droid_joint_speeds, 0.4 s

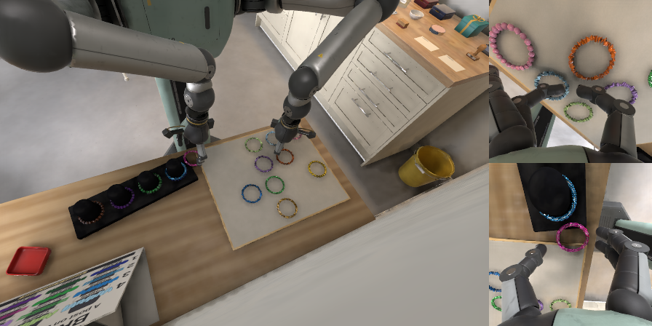R joints 114 10 -117 127 -69 9 14, 360 -80 71, 1 -19 -98, -99 -15 2, 78, tips 0 -49 145, 23 47 147, 0 47 147, -23 102 129. L joints 108 41 -123 120 -71 6 -59, 422 231 38, -10 7 -99, 72 -69 -12, 16, tips 0 18 129, 23 -102 129, 0 -16 131, -23 -103 129. Torso joints 738. Base. Camera 780 -141 713, -42 28 -86, 40 91 9

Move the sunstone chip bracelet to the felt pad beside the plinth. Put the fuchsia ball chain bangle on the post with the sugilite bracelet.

[-0.05, -0.13, 0.00, -0.07, -0.02, -0.01, 0.05, 0.37, 0.000, 0.000, 0.000, 0.000, 0.000, 0.000, 0.000, 0.000, 0.000, 0.000, 0.000, 0.000, 0.04, 0.08, -0.05, -0.03, 0.00, -0.02, -0.22, 0.87, 0.000, 0.000, 0.000, 0.000, 0.000, 0.000, 0.000, 0.000, 0.000, 0.000, 0.000, 0.000, -0.001, 0.000, 0.000, 0.000]
